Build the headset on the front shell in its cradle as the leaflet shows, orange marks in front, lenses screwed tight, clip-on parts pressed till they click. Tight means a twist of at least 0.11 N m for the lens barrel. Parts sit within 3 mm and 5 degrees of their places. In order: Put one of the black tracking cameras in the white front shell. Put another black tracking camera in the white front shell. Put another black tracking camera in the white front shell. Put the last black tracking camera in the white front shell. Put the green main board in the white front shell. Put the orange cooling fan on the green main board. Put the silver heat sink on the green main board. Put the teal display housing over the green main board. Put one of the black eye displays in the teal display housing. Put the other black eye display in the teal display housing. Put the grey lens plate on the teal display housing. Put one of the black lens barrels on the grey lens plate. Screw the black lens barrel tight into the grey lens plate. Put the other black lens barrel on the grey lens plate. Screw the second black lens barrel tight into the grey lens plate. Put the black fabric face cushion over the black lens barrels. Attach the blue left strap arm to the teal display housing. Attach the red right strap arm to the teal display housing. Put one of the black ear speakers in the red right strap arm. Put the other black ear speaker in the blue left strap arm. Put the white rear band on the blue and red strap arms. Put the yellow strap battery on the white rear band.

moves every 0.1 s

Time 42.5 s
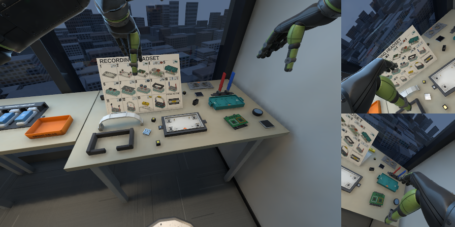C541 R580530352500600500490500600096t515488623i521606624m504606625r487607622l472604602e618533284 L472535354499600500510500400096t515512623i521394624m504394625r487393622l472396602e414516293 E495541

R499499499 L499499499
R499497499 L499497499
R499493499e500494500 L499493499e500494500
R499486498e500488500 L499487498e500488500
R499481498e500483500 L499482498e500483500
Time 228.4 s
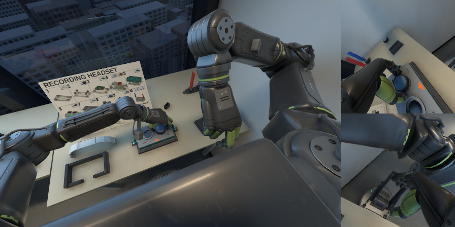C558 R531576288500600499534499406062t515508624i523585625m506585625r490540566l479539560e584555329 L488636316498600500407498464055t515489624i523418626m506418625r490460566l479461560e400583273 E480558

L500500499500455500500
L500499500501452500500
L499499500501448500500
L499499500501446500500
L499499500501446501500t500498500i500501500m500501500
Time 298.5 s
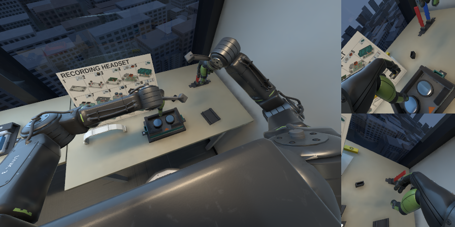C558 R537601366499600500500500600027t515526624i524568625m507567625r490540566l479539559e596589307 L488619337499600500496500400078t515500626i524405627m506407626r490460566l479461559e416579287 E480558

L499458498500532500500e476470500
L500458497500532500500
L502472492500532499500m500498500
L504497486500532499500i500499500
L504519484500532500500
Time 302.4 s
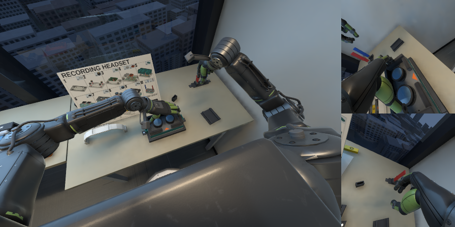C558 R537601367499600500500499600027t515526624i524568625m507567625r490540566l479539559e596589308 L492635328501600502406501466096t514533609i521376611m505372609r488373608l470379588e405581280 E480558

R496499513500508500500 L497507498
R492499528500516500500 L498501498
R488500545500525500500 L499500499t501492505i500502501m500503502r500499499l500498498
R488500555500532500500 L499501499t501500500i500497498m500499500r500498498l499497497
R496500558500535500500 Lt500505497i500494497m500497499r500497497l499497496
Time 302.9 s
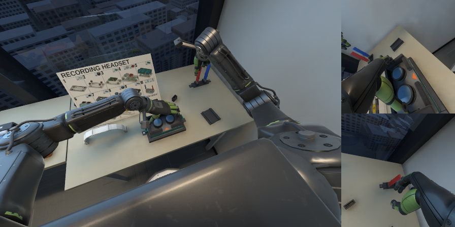C558 R533601384499600500534501594027t515526624i524567625m507567625r490540566l479539559e579589319 L491635327500600501406501466096t515530611i521377611m505374611r488372607l470378587e405581279 E480558

R509500556501535499500 L500500498t500506496i500494496m499496498
R527502548501535499500 L500489498500500500500i500497498
R542504538501536500500 L499475498500500501500t500504497m500499499
R548506529501534500500e487477512 L500457498t500501499
R547508522501530499500 L500444498t500499500
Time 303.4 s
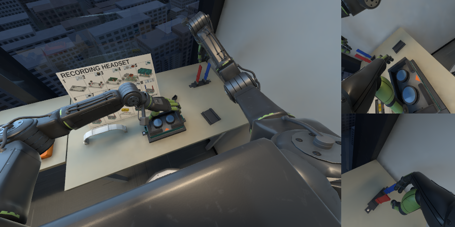C558 R548604408499600499584502553027t515526624i524567625m507567625r490540566l479539559e562578329 L492625327499600501406500466096t515537606i521371608m504370609r488370605l470378587e404576281 E480558

R535510514501521499500 L496438497e493466508
R520511507501512500500 L490440495t500499501
R510508502501506500500 L478447491
R503503500501503499500 L465456486
L453470482
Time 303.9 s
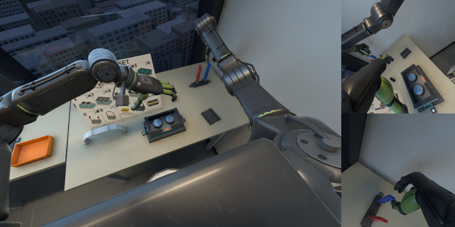C558 R559609413499600500594501533027t515526624i524567625m507567625r490540566l479539559e559574332 L482595323499600502406500466096t515535607i521371608m504370609r488370605l470378587e395560279 E480558

R500498498 L446484479
L443495478
R500499498 L442499478e467499453
L442501478e472498452
L443504479e476500450
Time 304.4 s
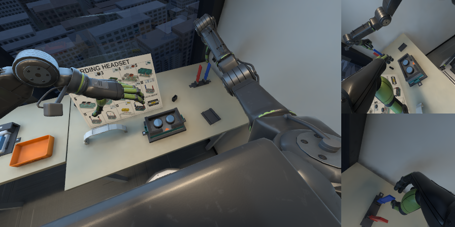C558 R559609413500600500595500533027t515526624i524567625m507567625r490540566l479539559e559574332 L452591312500600502406500466096t515535607i521371608m504370609r488370605l470378587e377559255 E480558

L445513479e481502450
L450523481e487504455
L462538486e493508466
L475550491
L488553495
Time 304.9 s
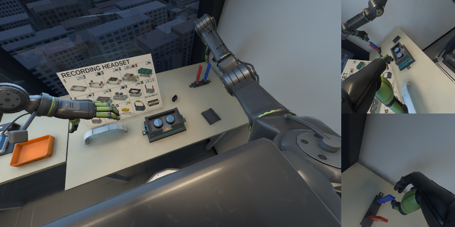C558 R559609414500600500595500533027t515526624i524567625m507567625r490540566l479539559e559574332 L429608304500600501406500466096t515535607i521371608m504370609r488370605l470378587e370562233 E480558

L497549498
L501538500
L501526499
L500513499
L500505499
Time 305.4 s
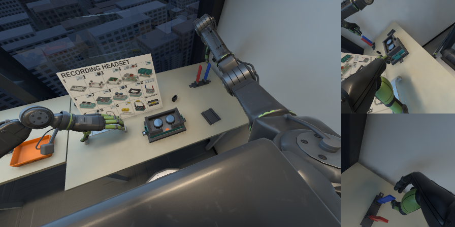C558 R559609414500600500595500533027t515526624i524567625m507567625r490540566l479539559e559574332 L428626304500600501406500466096t515535607i521371608m504370609r488370605l470378587e372569231 E480558

hold
hold
hold
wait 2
R501498497 L502499500
R502498496
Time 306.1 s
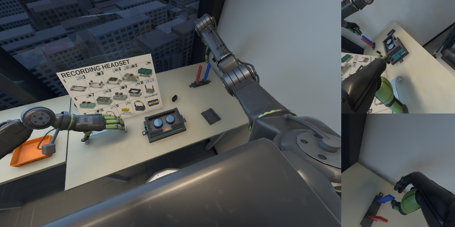C558 R559609413500600500595500533027t515526624i524567625m507567625r490540566l479539559e559574332 L429627304500600501406500466096t515535607i521371608m504370609r488370605l470378587e372569232 E480558

hold
hold
R500506500
R499514501500499500500
R499523500499499500500
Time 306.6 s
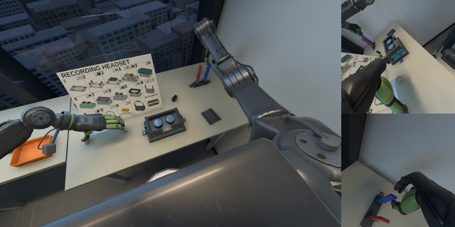C558 R559613414500600500594500533027t515526624i524567625m507567625r490540566l479539559e559575332 L429627304500600501406500466096t515535607i521371608m504370609r488370605l470378587e372569232 E480558

R500527499
R500520499
R500510499t500504500i500495500m500495500
R500504499
Ri500495500m500495500
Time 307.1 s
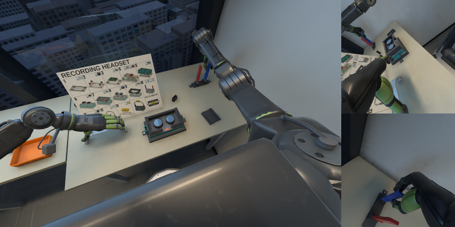C558 R559622414500600499594500533019t515529624i524563625m507563625r490540566l479539559e558578331 L429627304500600501406500466096t515535607i521371608m504370609r488370605l470378587e372569232 E480558

Rt500503501i500495500m500495500
Ri500495500m500495500
Rt500504500i500495500m500495500
Rt499506500i500495500m500495500
Rt499506500i500495500m500495500
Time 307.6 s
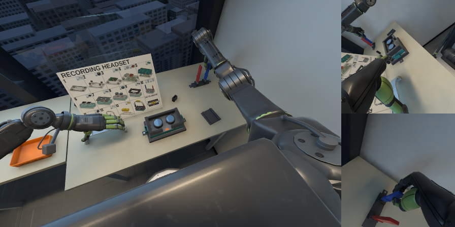C558 R559621414500600500594500533006t515535625i524556626m507555626r490540566l479539559e557578331 L428627304500600501406500466096t515535607i521371608m504370609r488370605l470378587e372569232 E480558

Rt500505500i500494500m500494500
Rt500502499i500497499m500499499
Rt501506497m499498498r500500499
Rt501510497m499497498r500500497l501500497
Rt501509498i499498499
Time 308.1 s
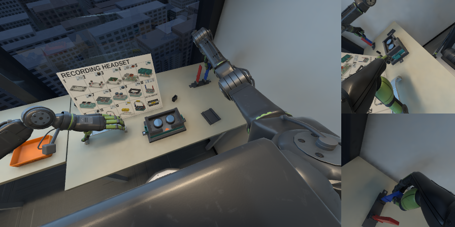C558 R559621414500600500594500533003t515537624i524554625m506554625r490540564l479539558e557578331 L428627304500600501406500466096t515535607i521371608m504370609r488370605l470378587e372569232 E480558

Ri499497499r500500497
Rt501507498i499496498m500496498r500500497l500500498
Rr500500497l500500498
hold
R501495498i499496499r500501497l500501498
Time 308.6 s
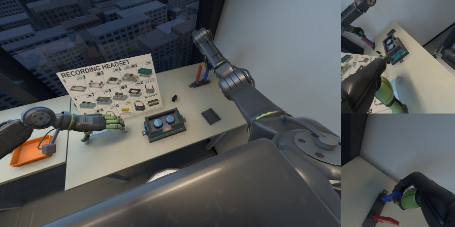C558 R559621414500600499594500533002t515537624i524554625m506554625r490540560l479539555e557578331 L429627304500600501406500466096t515535607i521371608m504370609r488370605l470378587e372569232 E480558

R501491498
R500487499
R500485499r499501499l500501499
R501489499
hold
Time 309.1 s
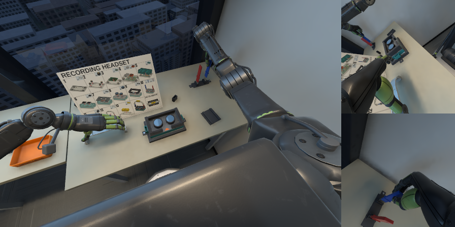C558 R559616414500600500594500534002t515537624i524554625m506554625r490542558l478541553e558576331 L429627304500600501406500466096t515535607i521371608m504370609r488370605l470378587e372569232 E480558

hold
hold
R500486498500496500500
R500470498500491500500
R500454498500481500500
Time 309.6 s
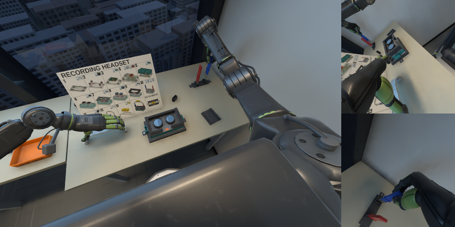C558 R559608413500600499590500543002t515537624i524554625m506554625r490542558l478541553e561576331 L429627304500600501406500466096t515535607i521371608m504370609r488370605l470378587e372569232 E480558

R499443497500471500500e529490498
R496440489500467501500
R492444479500466501500
R485456466500466500500
R479469455500466500500 L500499499
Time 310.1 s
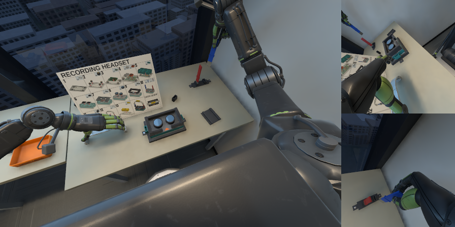C558 R554580402500600500548500588002t515537624i524554625m506554625r490542558l478541553e577573328 L428626304500600501406500466096t515535607i521371608m504370609r488370605l470378587e372569232 E480558

R475484448499466501500
R474493444499466501500e531507481
R474498443499466501500e539495479
R474500443499466501500e534493480
R472502443498466501500e523499483
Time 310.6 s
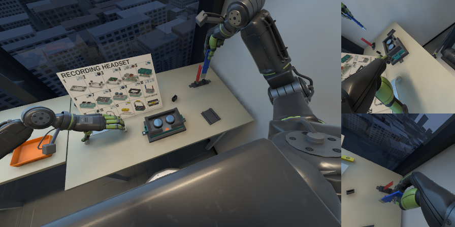C558 R540577373501600501485499599002t515537624i524554625m506554625r490542558l478541553e595575318 L428627304500600501406500466096t515535607i521371608m504370609r488370605l470378587e372569232 E480558

R469502445498466501500
R465503449499466501500
R460505452499466501500
R455508457498466501500
R451510462498466501500
